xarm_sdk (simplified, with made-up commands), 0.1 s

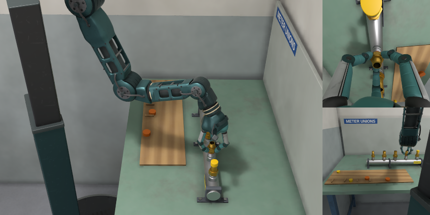R 423 -308 944, 0 0 -100, -54 84 0, 23, tips 0 -18 152, 19 11 152, -18 10 152. Base. Camera -158 -1288 1960, 29 75 -60, 93 -36 0
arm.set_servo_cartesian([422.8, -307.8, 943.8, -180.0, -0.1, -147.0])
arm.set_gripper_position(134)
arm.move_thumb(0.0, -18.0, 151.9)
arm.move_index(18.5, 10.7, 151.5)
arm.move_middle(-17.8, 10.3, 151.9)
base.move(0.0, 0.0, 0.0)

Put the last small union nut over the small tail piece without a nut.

arm.set_servo_cartesian([422.8, -307.9, 935.7, -180.0, -0.1, -147.0])
arm.set_gripper_position(51)
arm.move_thumb(0.0, 5.1, 138.8)
arm.move_index(-11.5, -5.3, 131.5)
arm.move_middle(13.2, -5.7, 130.9)
base.move(0.2, 0.0, 0.0)
